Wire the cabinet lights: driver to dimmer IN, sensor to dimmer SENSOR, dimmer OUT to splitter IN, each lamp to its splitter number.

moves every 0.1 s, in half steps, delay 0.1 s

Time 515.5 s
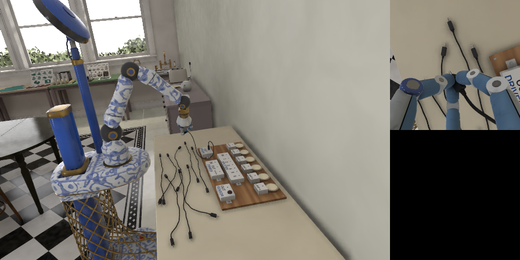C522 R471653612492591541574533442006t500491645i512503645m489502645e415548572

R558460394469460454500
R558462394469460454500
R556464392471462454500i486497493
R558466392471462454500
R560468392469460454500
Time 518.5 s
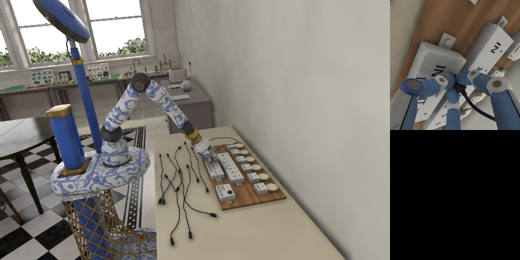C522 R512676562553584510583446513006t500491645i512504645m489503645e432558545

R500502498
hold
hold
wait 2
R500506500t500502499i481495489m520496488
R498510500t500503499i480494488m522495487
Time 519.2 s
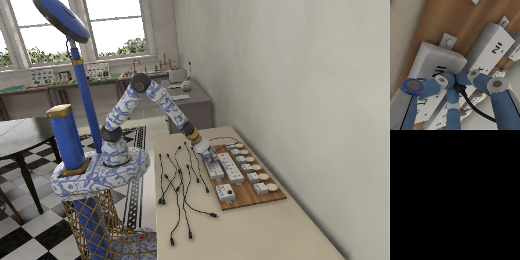C522 R512677562553584510583446513006t500491645i512504644m489503645e433558544

R498512500
R500514500i481494489m521496488
R500516500m521495487
R500516498
Rt500501499
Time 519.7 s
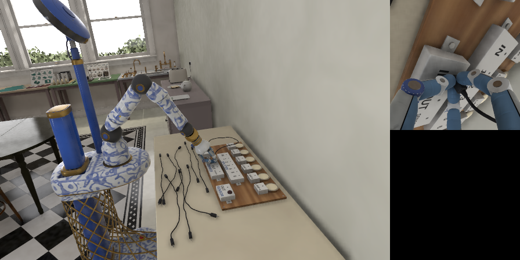C522 R511678562553584510583446513005t500492644i512505644m490504645e434560543

hold
Ri480493488
hold
R500510500i484495491m515495491
R500506500i494498498m505498498
R500500500t500499500i500500501m500500501
R502498500t500498500i501500500m499500500
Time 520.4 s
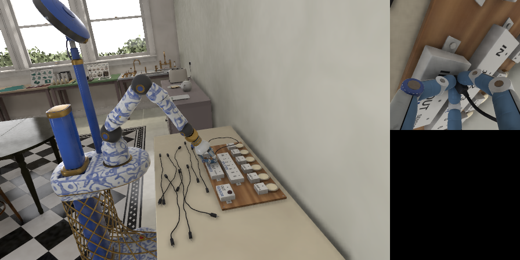C522 R511679562553584510583446513006t500493643i513505644m490505644e434560542

R502498500t500498500i501501499m499501499
R500494498t500497500i501502499m499502499
R496486498i501502500m498502500
R494476500m499501500
R488464499t500496500i502502500m498501500
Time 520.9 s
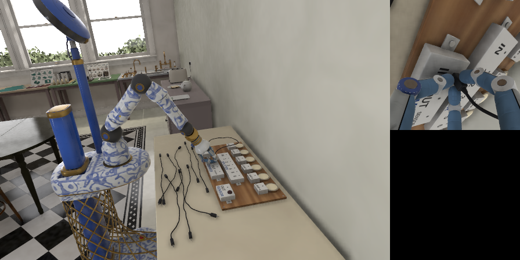C522 R511677562553584509583446513012t500489643i516507645m488506644e433559544

R472444494t500493502i504504501m496503501
R457430489500498502500t500492503i503503502m496503502
R453430482492488505500t500494502i501502501m496503501
R458438477479478510500m498502501
R466452473467464516500t500498501m498501501
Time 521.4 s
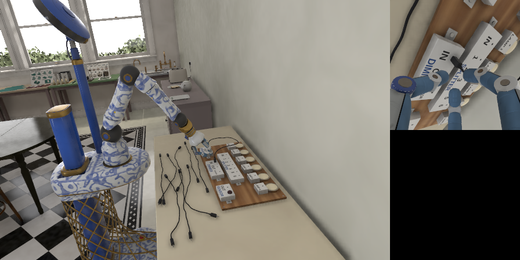C522 R503663559552585509583448518024t500481646i519510646m483509646e418548550

R473466466454454519500i500500501
R479480458450450522500
R483490455448448522500
R490498453448448522500e512508533
R494506453448448522500e519512536
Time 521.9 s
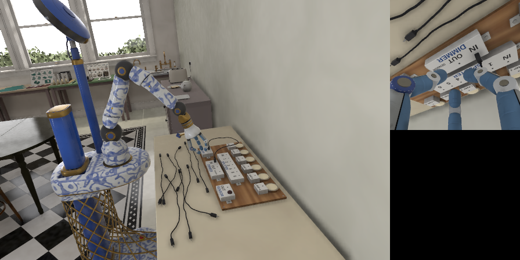C522 R495655550537593494572476565027t500479647i519511647m481511647e411544562

R497512456450448522500
R497516456448448522500
R497518458448448520500
R499520460450448520500
R499524462450448520500
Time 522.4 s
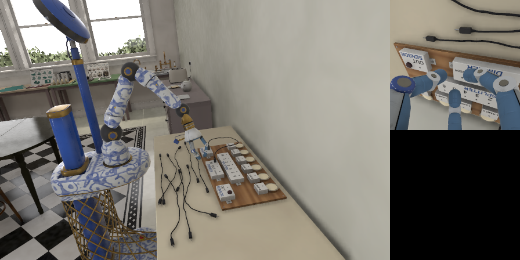C522 R494658537529590467533524592027t500479647i519511647m481510647e417548571

R499528462448448520500
R501532466448448520500
R500536468448448520500
R502544470452452518500
R502550472459456517500
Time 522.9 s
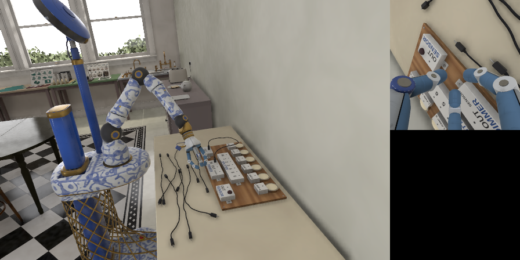C522 R494666526535575444482564575027t500479647i519511647m481510647e425559590

R502552476473472510500
R503548482488488503500e520624574
R501534488e516566527
R500514494
hold
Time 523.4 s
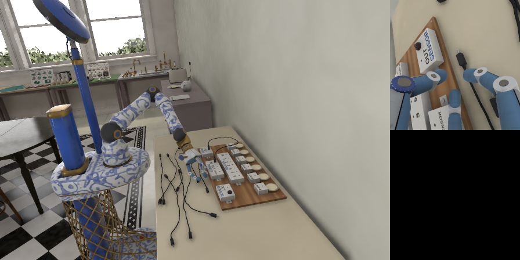C522 R494679520541567438463575555027t500479647i519511647m481510647e431590615

hold
R506508478500506500500
R511516457502512500500
R514524451502516500500
R511524459500514500500
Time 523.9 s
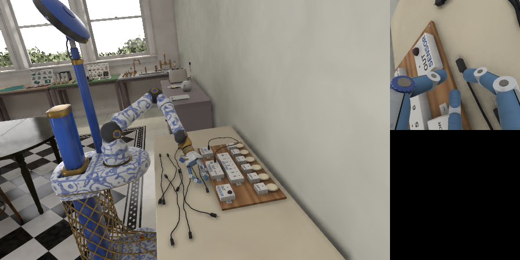C522 R495681515538567436465574557027t500479647i519511647m481510647e436591611

R508524473500510500500
R505522484t500504500i497498500m503499500
R500520494t500506500i495497500m505498500
R500516498t500506500i495497500m505497500
R502514500t500506500i494497500m505497500
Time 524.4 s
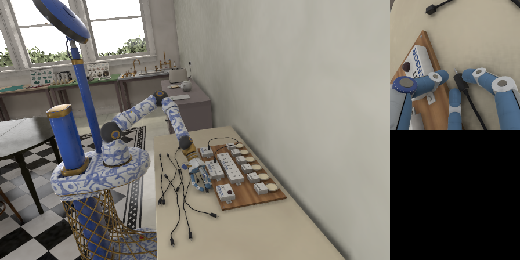C522 R497687509533567434470574560021t500482647i517509647m483510647e443594605

R500512500t500506500i494497500m505497500
Rt500506500i499500500m503499500
R500504500t500506499i500502499m501501499
Rt500506499m501502499
Rt500502499i493499498m506499498
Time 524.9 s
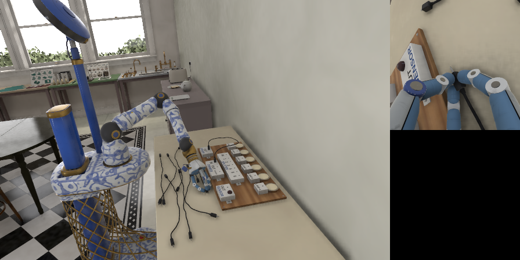C522 R497689509534567434470574560009t500491647i513505647m487505647e443597606

Rt500505496i488495495m511496495
Rt500509494i483493492m516493492
Rt500510494
R500500500m516494492
R500490500t500508496
R498476500i484494491
R498466498t500506497
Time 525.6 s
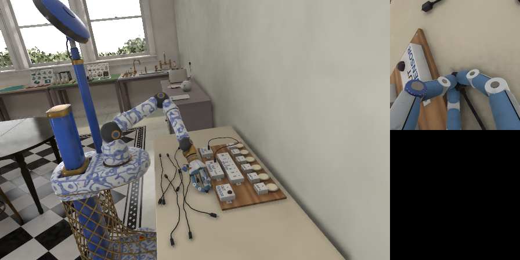C522 R497689509533567434470574560004t500494645i512504647m488504646e443596606

R500462498
R500464500
R498470500
R498484500
R500494498i482494490m516495491
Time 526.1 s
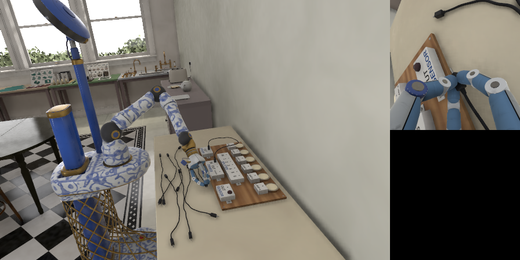C522 R497680509534567434469574560004t500495645i512504647m489504646e440586602

hold
hold
Ri483495491m516495492
hold
hold
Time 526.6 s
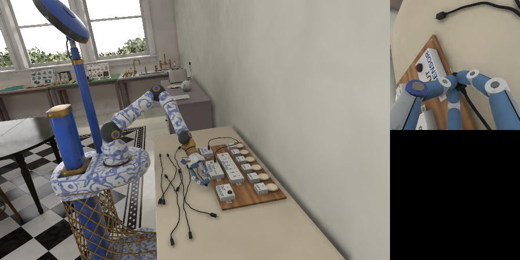C522 R497679509534567434470574560004t500495645i512504647m489505646e440585602

R500500502
Rt500505498m516495491
hold
hold
R479508506500522500500
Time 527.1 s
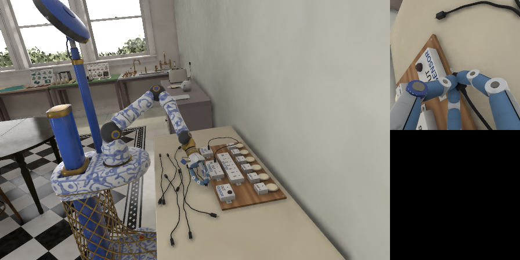C522 R497679509534567434470574560004t500495645i512504647m489505646e440585602

R461514517500546498500i482495490
R454520521500556498500
R458526521502554500500
R473530516502536502500
R487528507t500503498i486496493m512496494
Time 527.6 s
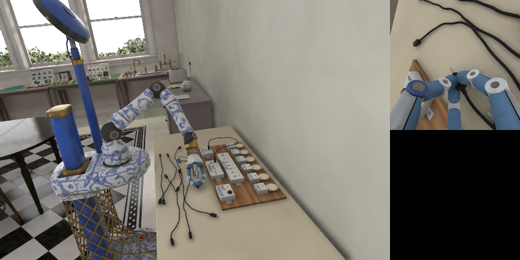C522 R487684513507567426495574567004t500495645i512505647m489505646e442579592

R494516502t500501499i495499498m504499498
Rt500499500i501500500m499500500
R500500500t500499500i501501500m499501500
Rt500498500i501501499m499501499
Rt500497500i501501499m499501499
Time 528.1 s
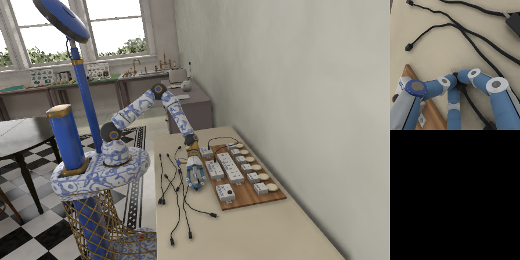C522 R486687514504567426496574567007t500494645i514505647m487506647e444581591

Rt500492501i504503500m496503500
Rt500487501i507506500m493505500
Rt500489501i505505500m494504501
Ri502502500m498502501
Rm500501500
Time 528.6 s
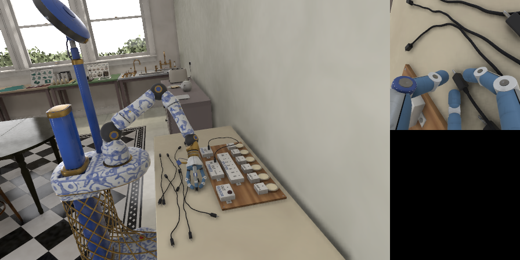C522 R486687514504567426496574567026t500481646i520511647m481510647e444581591

Rt500499500i499500500
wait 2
R500498500
R500486500
R500470500
R498450500
R498436500
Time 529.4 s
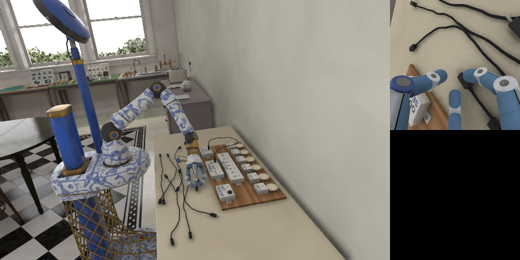C522 R486682514504567426496574567027t500479646i519511647m481511646e443578590

R498436500500502500500
R498444498
R500466498
hold
hold
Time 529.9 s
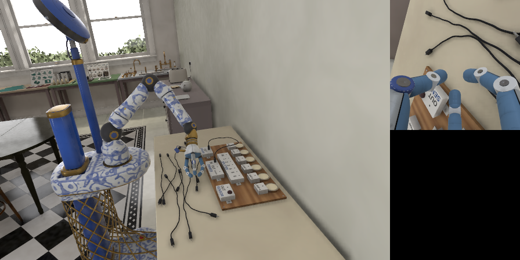C522 R486669514504567426497574567027t500479646i519511647m481511646e436567586

hold
R504508522500502500500
R509518543500504500500
R512526551500506500500
R510534547500508500500
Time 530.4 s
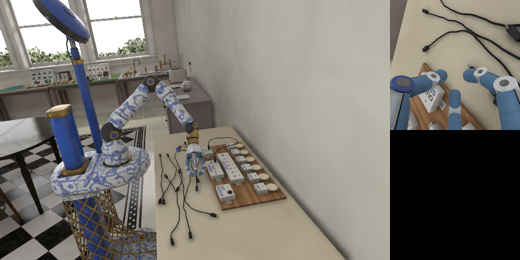C522 R487672519502567426498574567027t500479646i519511647m481511646e436569588

R508536531
R505534512
R502522502
hold
hold
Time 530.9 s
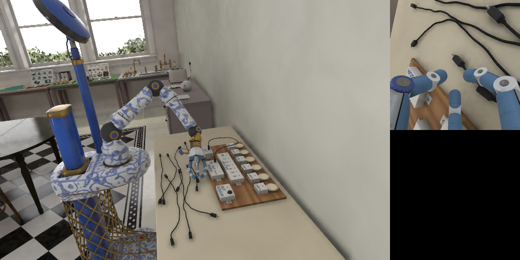C522 R488679525500567425500575567027t500479646i519511647m481511646e440575592

hold
R496506478
R491514455
R490522449
R491524455
R496524470
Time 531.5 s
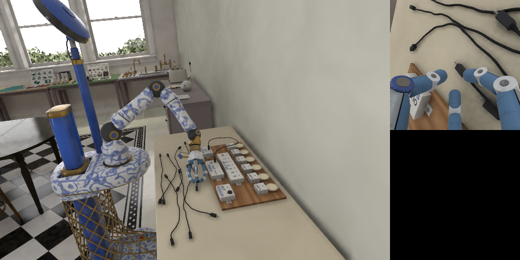C522 R487682518500567426500574567027t500479646i519511647m481511646e443577590

R499522484t500502500i498499500m502499500
R498520494t500504500i496498500m504498500
R498520498t500504500i496498500
R500518500t500504500i495498500m504498500
R502516500t500504500i496498500m504498500
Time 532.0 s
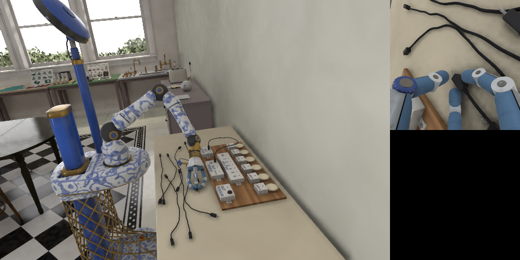C522 R486688513500567426500574567020t500482646i516508646m484509646e446582589

R500514498t500504501i495500501m504500501
Rt500504500i496502501m504502501
Rt500501500i498505501m501505501
Rt500505497i494502498m506502498
Rt500509495i489500495m511500495
Rt500511494i486498493m514498493
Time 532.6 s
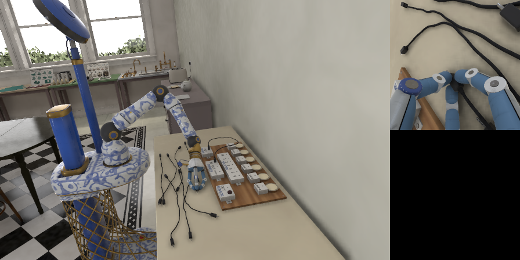C522 R486689514500567426500574567010t500486647i512501646m487502645e447583589

R500506498t500509495m513498494
R500502498
R500490498
R500476498
R498464500t500506497
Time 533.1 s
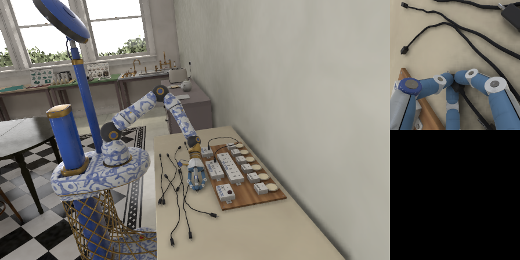C522 R486689513500567426500574567006t500490644i511502645m488503645e446583589

R498460502t500504498i487496493m513496493
R500464500500502500500m514496493
R500470498
R500484500
R498494500
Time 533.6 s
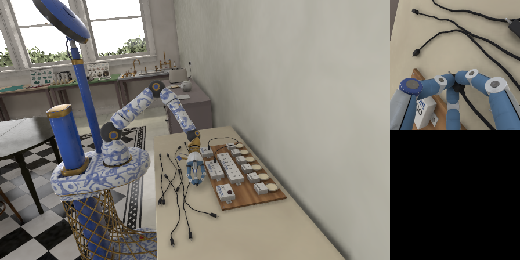C522 R486680513500567426501574567006t500491644i511503645m488503645e442575587

Ri486496492
hold
R502494502m514496492
R505468508504504496500t500503499
R511438517511510491500
